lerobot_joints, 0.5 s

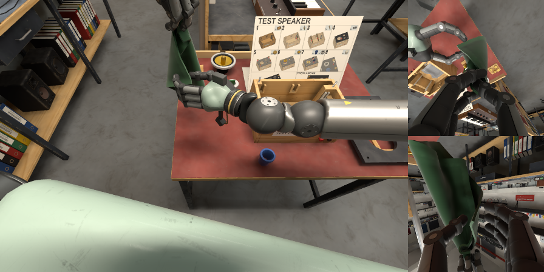R joints 89 34 -108 128 10 -32 -8, 484 149 1074, 46 87 -17, -88 47 0, 31, tips 0 -25 145, 23 24 147, 0 24 147, -23 24 147. L joints 152 31 -121 105 -73 36 41, 527 170 1204, 27 -3 -96, 46 88 10, 0, tips 0 3 143, 23 10 141, 0 -12 149, -23 5 142. Torso joints 692. Base. Camera 122 16 1404, 52 12 -85, 23 -97 0
{"right_j1.pos": 89.2, "right_j2.pos": 33.9, "right_j3.pos": -108.1, "right_j4.pos": 128.2, "right_j5.pos": 10.4, "right_j6.pos": -31.8, "right_j7.pos": -8.4, "right_grip.pos": 24, "right_thumb_x.pos": 0.0, "right_thumb_y.pos": -24.8, "right_thumb_z.pos": 145.0, "right_index_x.pos": 23.0, "right_index_y.pos": 23.6, "right_index_z.pos": 147.0, "right_middle_x.pos": 0.0, "right_middle_y.pos": 23.6, "right_middle_z.pos": 146.8, "right_ring_x.pos": -23.0, "right_ring_y.pos": 23.9, "right_ring_z.pos": 146.9, "left_j1.pos": 151.7, "left_j2.pos": 30.6, "left_j3.pos": -121.5, "left_j4.pos": 105.1, "left_j5.pos": -73.0, "left_j6.pos": 36.5, "left_j7.pos": 41.4, "left_grip.pos": 0, "left_thumb_x.pos": 0.0, "left_thumb_y.pos": 2.5, "left_thumb_z.pos": 142.8, "left_index_x.pos": 23.0, "left_index_y.pos": 9.8, "left_index_z.pos": 141.2, "left_middle_x.pos": 0.0, "left_middle_y.pos": -11.8, "left_middle_z.pos": 148.9, "left_ring_x.pos": -23.0, "left_ring_y.pos": 4.8, "left_ring_z.pos": 142.0, "t1.pos": 691.7, "forward.pos": 0.0, "left.pos": 0.0, "turn_left.pos": 0.0}

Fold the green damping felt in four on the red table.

{"right_j1.pos": 89.3, "right_j2.pos": 33.9, "right_j3.pos": -108.0, "right_j4.pos": 128.1, "right_j5.pos": 10.3, "right_j6.pos": -31.7, "right_j7.pos": -8.3, "right_grip.pos": 15, "right_thumb_x.pos": 0.0, "right_thumb_y.pos": -18.2, "right_thumb_z.pos": 145.0, "right_index_x.pos": 23.0, "right_index_y.pos": 15.6, "right_index_z.pos": 147.0, "right_middle_x.pos": 0.0, "right_middle_y.pos": 16.9, "right_middle_z.pos": 146.8, "right_ring_x.pos": -23.0, "right_ring_y.pos": 16.0, "right_ring_z.pos": 147.0, "left_j1.pos": 151.7, "left_j2.pos": 30.7, "left_j3.pos": -121.5, "left_j4.pos": 105.1, "left_j5.pos": -73.0, "left_j6.pos": 36.5, "left_j7.pos": 41.4, "left_grip.pos": 0, "left_thumb_x.pos": 0.0, "left_thumb_y.pos": -13.0, "left_thumb_z.pos": 133.3, "left_index_x.pos": 23.0, "left_index_y.pos": 10.0, "left_index_z.pos": 140.9, "left_middle_x.pos": 0.0, "left_middle_y.pos": 6.4, "left_middle_z.pos": 141.7, "left_ring_x.pos": -23.0, "left_ring_y.pos": 5.0, "left_ring_z.pos": 141.6, "t1.pos": 691.7, "forward.pos": 0.0, "left.pos": 0.0, "turn_left.pos": 0.0}
